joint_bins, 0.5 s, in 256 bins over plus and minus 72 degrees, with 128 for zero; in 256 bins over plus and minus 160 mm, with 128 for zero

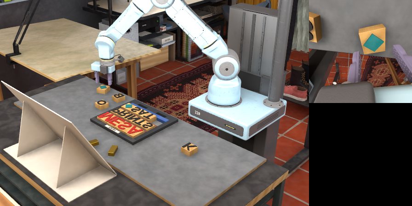R joints 50 37 0 99 -13 51 -84, 401 -402 60, 0 0 -100, 36 -93 0, 55. Torso joints 500. Base. Camera 1498 1022 855, -62 -64 -45, -71 70 -1

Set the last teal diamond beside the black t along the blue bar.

127 131 128 127 129 124 130 41 128 128 128 128
